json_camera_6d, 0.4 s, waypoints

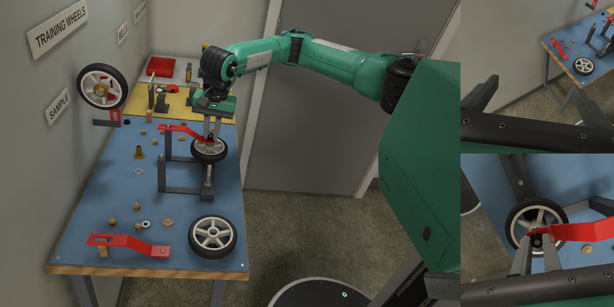R -55 -55 860, -13 79 60, -98 -18 2, 16. L 145 128 203, -79 17 59, 53 -30 79, 110. Base. Camera 1413, 13 -79 -61
{"right": {"position": [-0.055, -0.055, 0.860], "rotation": [-0.127, 0.591, -0.797, -0.983, -0.180, 0.022], "gripper": 0.016}, "left": {"position": [0.145, 0.128, 0.203], "rotation": [-0.310, -0.940, -0.144, 0.532, -0.297, 0.793], "gripper": 0.110}, "base": [0.000, 0.000, 0.000]}

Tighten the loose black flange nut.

{"right": {"position": [-0.056, -0.055, 0.859], "rotation": [-0.853, 0.220, -0.473, -0.505, -0.578, 0.641], "gripper": 0.000}, "left": {"position": [0.144, 0.128, 0.203], "rotation": [-0.309, -0.940, -0.144, 0.532, -0.296, 0.793], "gripper": 0.110}, "base": [0.000, 0.000, 0.000]}
